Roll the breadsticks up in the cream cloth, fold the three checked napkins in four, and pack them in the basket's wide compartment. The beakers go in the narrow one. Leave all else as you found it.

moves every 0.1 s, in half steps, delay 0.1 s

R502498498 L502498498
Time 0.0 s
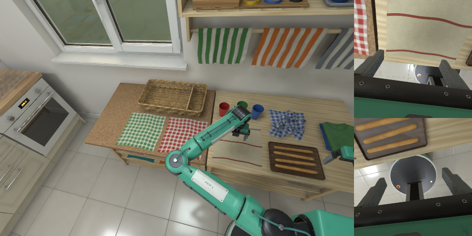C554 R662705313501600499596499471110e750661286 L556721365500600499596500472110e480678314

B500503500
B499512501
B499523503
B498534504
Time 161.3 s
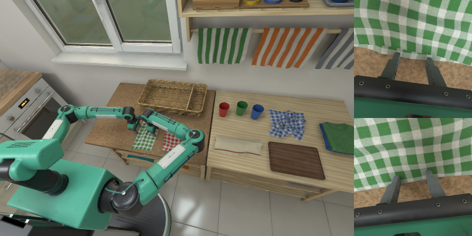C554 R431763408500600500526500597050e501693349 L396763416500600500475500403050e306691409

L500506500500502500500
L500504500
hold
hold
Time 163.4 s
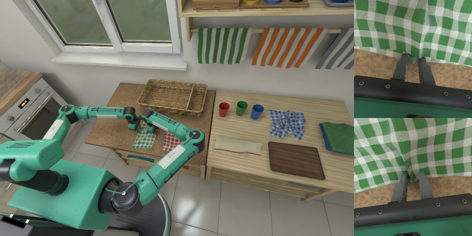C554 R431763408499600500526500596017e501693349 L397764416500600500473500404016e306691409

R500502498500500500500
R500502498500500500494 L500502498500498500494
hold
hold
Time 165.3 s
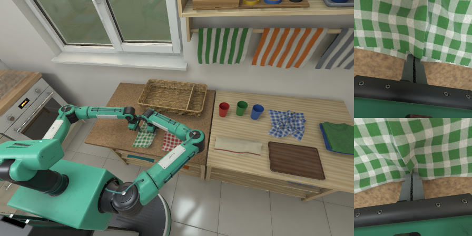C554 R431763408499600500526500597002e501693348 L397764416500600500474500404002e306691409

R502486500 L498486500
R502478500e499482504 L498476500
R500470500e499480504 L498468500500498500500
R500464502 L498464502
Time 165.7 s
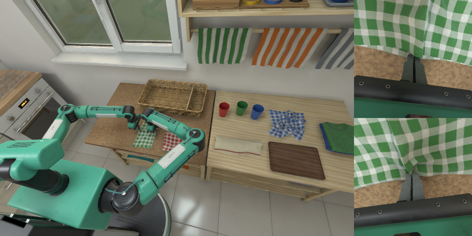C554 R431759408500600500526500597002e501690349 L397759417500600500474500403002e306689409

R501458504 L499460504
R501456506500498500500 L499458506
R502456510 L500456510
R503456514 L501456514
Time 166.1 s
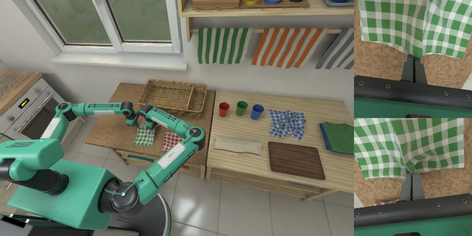C554 R431750410499600501525500597002e502686349 L397750419500600500475500403002e305684409

R503458514 L503458514500498502500
R505460515 L503458516
R506458517500498498500 L502458518
R504458518 L502460518e506478501
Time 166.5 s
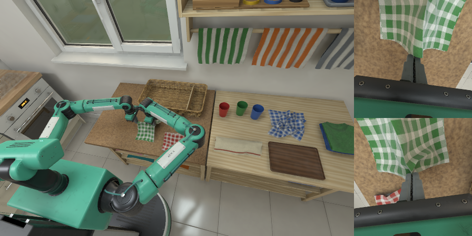C554 R432741414499600500524500597002e501682350 L398741422500600500475500403002e307680410

R504460520e493490508 L502462520502498500500e508476500
R504462520e488478513 L503460522
R505462522 L503462522
R505462523 L503462524
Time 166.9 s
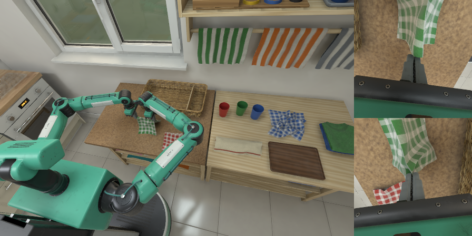C554 R433732419500600500524500597002e499678352 L399733427500600500476500403002e308675410

R507468521 L505468522
R507470521 L504470520500500500500
R506474517 L502474518
R503480514 L501480514
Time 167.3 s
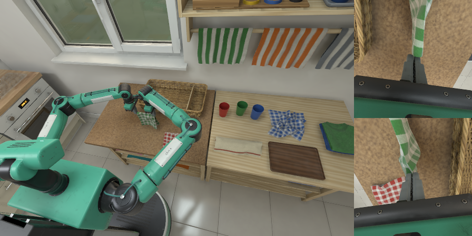C554 R435726424500600500524500597002e497675354 L401727432500600500476500403002e310672409

R502488508 L500488508
R501494504 L499492504
R500496500 L498496502
hold
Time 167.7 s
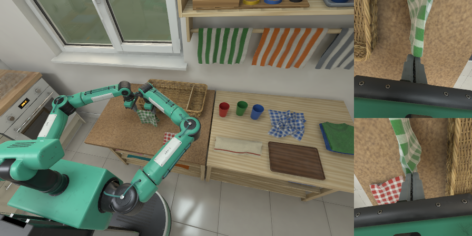C554 R435724426500600500524500597002e496674355 L401725434500600500476500403002e311671409

hold
hold
hold
hold
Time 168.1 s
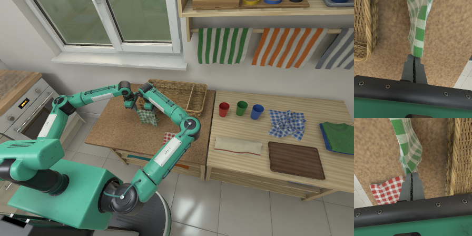C554 R435724426500600500524500597002e496674355 L401725434500600500476500403002e311671409

hold
hold
hold
hold
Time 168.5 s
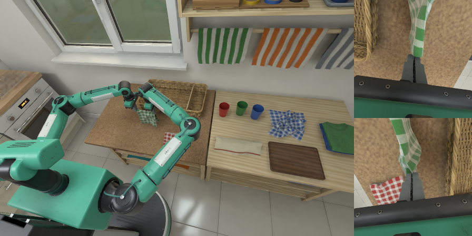C554 R435724426500600500524500597002e496674355 L401725434500600500476500403002e311671409

hold
hold
hold
hold
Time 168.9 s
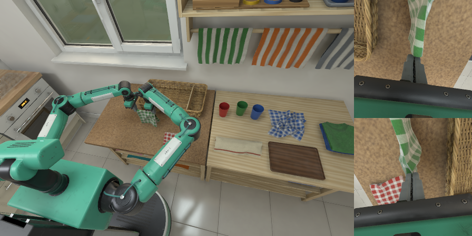C554 R435724426500600500524500597002e496674355 L401725434500600500476500403002e311671409

hold
hold
hold
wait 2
R499500496 L497500495
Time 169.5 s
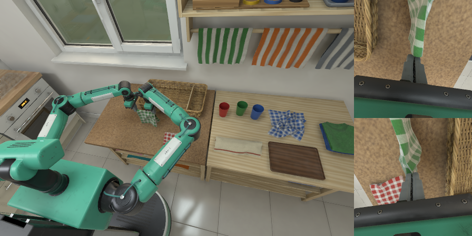C554 R435724426500600500524500597002e496674355 L401725434500600500476500403002e311671409

R498502492 L496502491
R497504484502500500500 L493504485502500500500
R493506479504500499500 L492508481
R493510475504500499500 L491510475504500499500
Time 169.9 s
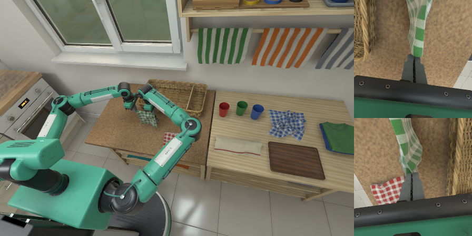C554 R434725423500600502524498597002e497675353 L400726431500600501476501403002e310672409

R494514471503500497500 L492514471506500499500
R493520467505500497500 L491520467506500499500
R490526463508500498500e517510484 L489524466508500498500
R490528463510500498500e517510484 L488528464510500498500
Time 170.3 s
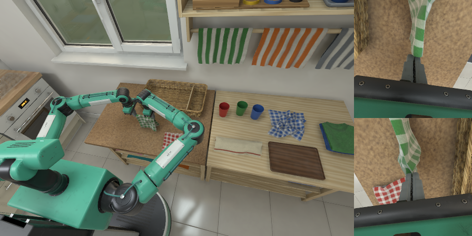C554 R433730416501600506524494597002e501677350 L399731425502600506476506403002e306674409

R492530463509500496500e517512484 L490532463510500498500
R492534463509500496500e516514486 L490534463510500498500
R491534465510500498500 L491532465510500498500e492508500
R491530465510500498500 L489530466510500498500
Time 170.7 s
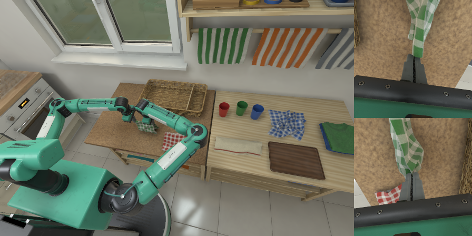C554 R431737409503599514524486596002e504679346 L397738417503599514476514404002e303676409

R492530463510500498500 L490530463510500498500
R492532463509500496500 L490532463510500498500
R490532463509500496500 L489530466510500498500
R490532463510500498500 L489530466510500498500
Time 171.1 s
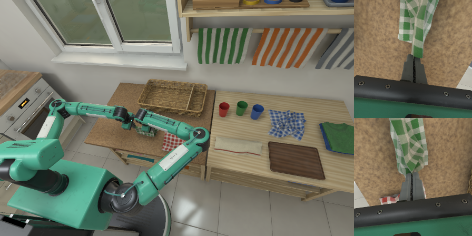C554 R429745401505598521523478595002e507683344 L395745410505598521477522405002e301679409

R491530465512500497500 L488532464512500497500
R492532465511500496500 L491532465512500497500
R492532465511500496500 L491532465512498497500
R491532465512500497500 L491532467512498497500
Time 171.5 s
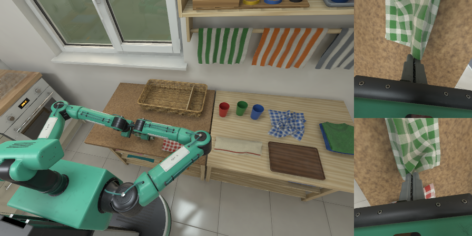C554 R427752394507595530523469592002e508688341 L393752402507595530478531407002e301683409

R491530467510500498500 L489530468510500498500
R493528469507500496500 L491526469508500498500
R494522473507500496500 L492522473508500498500
R495518478 L493516479
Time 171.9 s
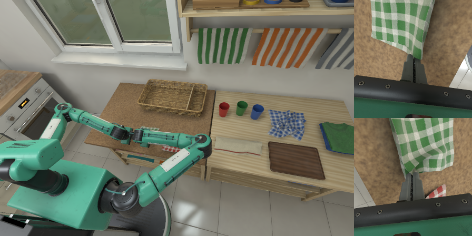C554 R426758387508593536522463590002e508692340 L392759396509593536478537410002e303687409

R496512482504500499500 L494512483504500499500
R497508486 L496508489
R498504492 L496504491
R499502496
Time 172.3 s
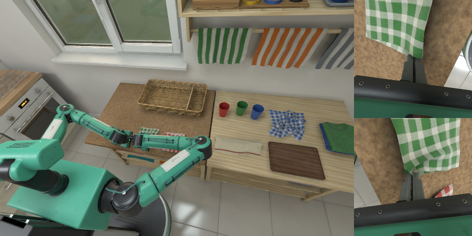C554 R425760384508592538522461589002e509694339 L391761393510592538478539410002e304689409

hold
hold
hold
R500498500500500498514 L498498500500500502514
Le502492502
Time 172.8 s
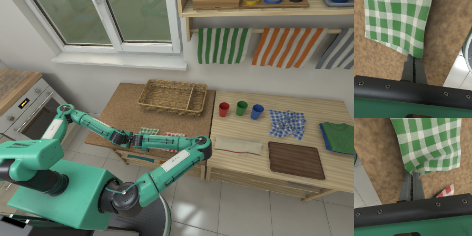C554 R425761384508592538522461590002e508695339 L391761393509592538478539410006e304689409

hold
L498498498
R497496495 L496498493
R495492487498500500500 L495496487498500500500
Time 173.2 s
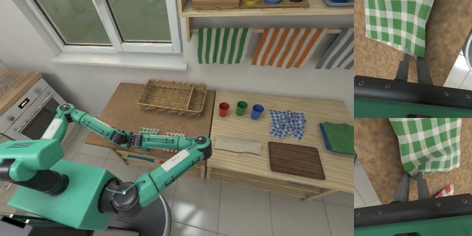C554 R425761384509592538522461590016e508695340 L391761393509592538478539410016e304688409

R495482478492500502503 L491484479492500502503
R498468472488500503500e505478497 L489468476488500503500
R501456475486500503504e509464496 L488456480486500503503
R505448485484500503500 L485448487484500503500
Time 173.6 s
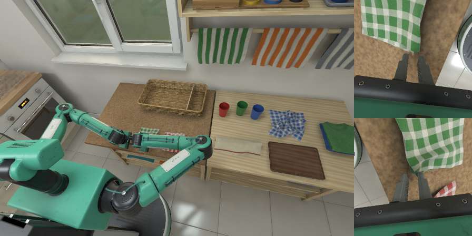C554 R425756379508595532522467592021e510690339 L389756389507595532478533408022e302685409

R509444492482500504503 L487444497484500503503
R510442498485502505500 L488442503484500503500
R510442500485502505500 L489442504482500504500
R510442500482500504500 L489444506482500504500
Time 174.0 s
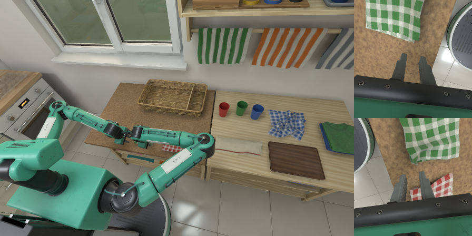C554 R427744378504598520524479595024e512682337 L387744388505598520477520405025e297679409

R510444500484498503505 L489444506485500505505
R510446498486500503500 L488446503487500505500
R507454496486500503500 L490454500488500503500e485474497
R503470497490500502500 L494470499490500502500e489480498
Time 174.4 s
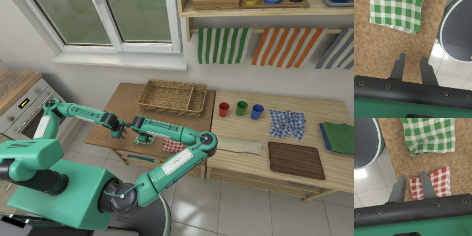C554 R430732378502600508524491597029e513677335 L384732389502600508476508403030e293673408

R502482498 L496482499e496492499
Re498492502 Le498500500
hold
hold
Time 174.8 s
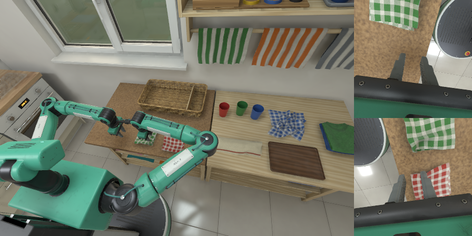C554 R430728378501600505524495597029e513675335 L384729390501600505476505403030e293671408

hold
hold
hold
B500498500
B500493500
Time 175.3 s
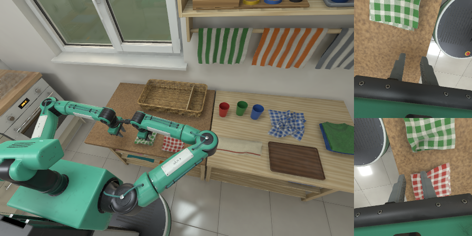C554 R430729378501600505524495597029e513675335 L384729389501600505476505403030e293672408

B500488500
B500483500
B500479500
B500474500
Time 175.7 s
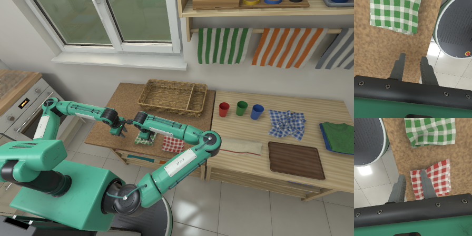C554 R436729377501600505524495597029e520675333 L389729388501600505476505403030e300672406

B500469500
B500465500
B500461500
B500457500
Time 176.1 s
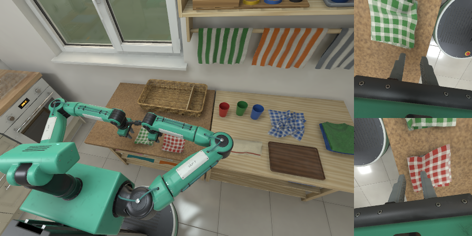C554 R450729373501600505524495597029e535675330 L403729385501600505476505403030e315672403

B500453500
B500449499
B500446499
B500443500
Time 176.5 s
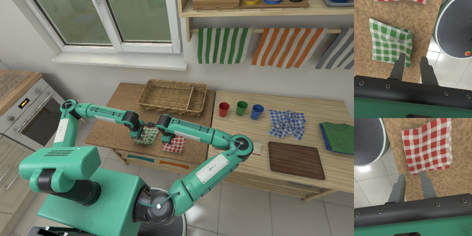C554 R471729368501600505524495597029e557675324 L424729379501600505476505403030e337672397

B500439500
B500437500
B500435500
B500432499
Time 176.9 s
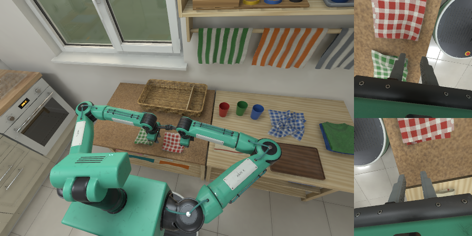C554 R497729361501600505524495597029e584675317 L451729373501600505476505403030e364672391

B500431499
B500430500
B500428500
B500427500
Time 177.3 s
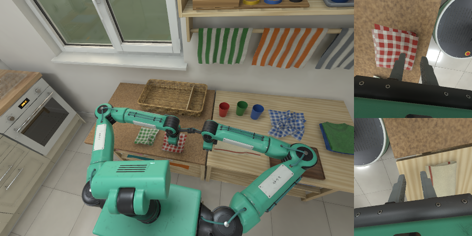C554 R528729354501600505524495597029e615675310 L481729365501600505476505403030e395672383

B500427500
B500427499
B500427499
B500427500
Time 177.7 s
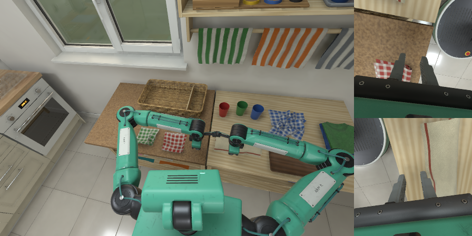C554 R560729346501600505524495597029e646675302 L513729357501600505476505403030e427672375

B500428500
B500430500
B500431500
B500432499
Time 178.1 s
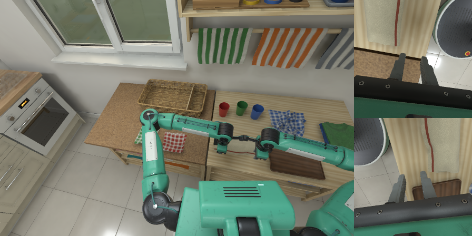C554 R590729338501600505524495597029e677675294 L544729350501600505476505403030e457672368

B500434499
B500437500
B500440500
B500442500
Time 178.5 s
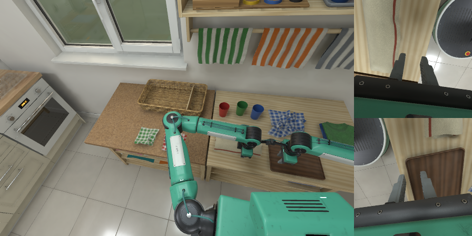C554 R619729331501600505524495597029e704675287 L572729342501600505476505403030e485672361

B500445500
B500449500
B500453499
B500457500
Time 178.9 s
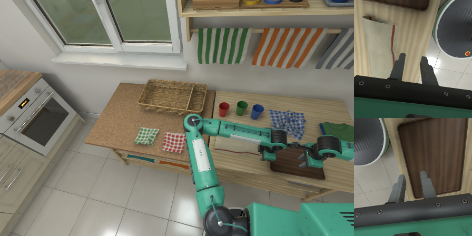C554 R642729325501600505524495597029e727675281 L596729337501600505476505403030e508672355

B500461500
B500465500
B500469500
B500473500
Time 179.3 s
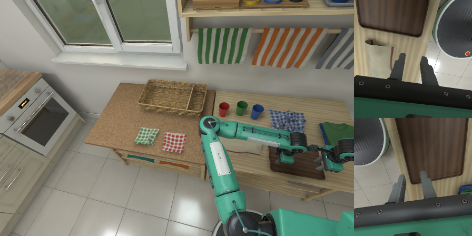C554 R658729321501600505524495597029e742675277 L612729332501600505476505403030e523672351

B500478500
B500483500
B500488500
B500493500
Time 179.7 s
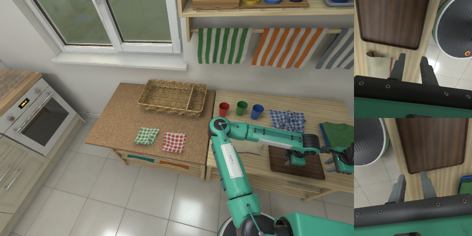C554 R667729319501600505524495597029e750675275 L621729330501600505476505403030e531672349

hold
hold
R498498500 L498498500
R500498508500502500500 L500498508500502500500
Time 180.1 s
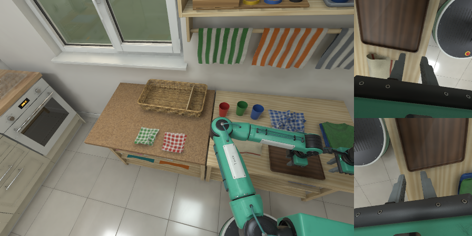C554 R668729318501600505524495597029e751675275 L622729330501600505476505403030e531672349

R502500520500504500503 L504500520500504500503
R504502540500508500500 L507502541500508500500
R506504558498512500500 L509504560498512500500
R508508574498514500500 L512508575498514500500
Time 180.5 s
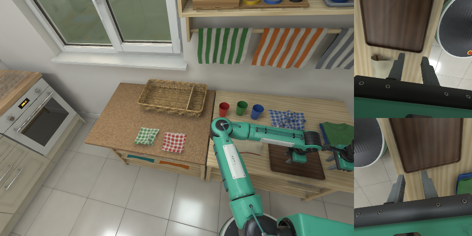C554 R669729325501600505529495596032e749676278 L623730337501600505471505404033e531673349

R507512582500516500505 L514512585500516500504
R508516584500518500500e469504537 L515514587500518500500e517510503
R506518585500518500500 L516516585500518500500e523510503
R506520585500516500500 L516520585500516500500e523514503
